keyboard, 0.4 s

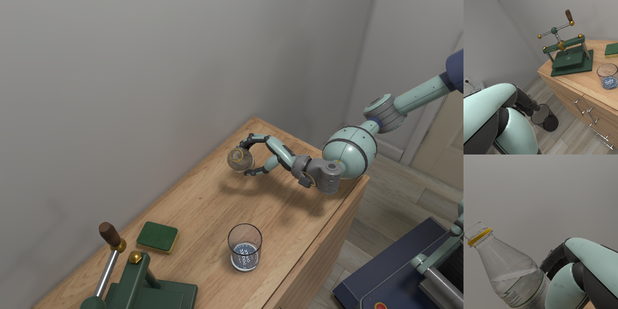R -13 665 564, -88 46 8, -20 -53 82, 53, tips 15 11 124, 21 79 125, 4 78 125, -13 74 121. L 336 435 246, 0 100 0, 85 0 52, 96, tips 15 12 123, 21 -106 124, 4 -106 125, -13 -107 122. Camera 793, -6 75 66, 100 7 0

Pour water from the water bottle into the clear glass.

R> a3 f8 s50 i15 q5 x15
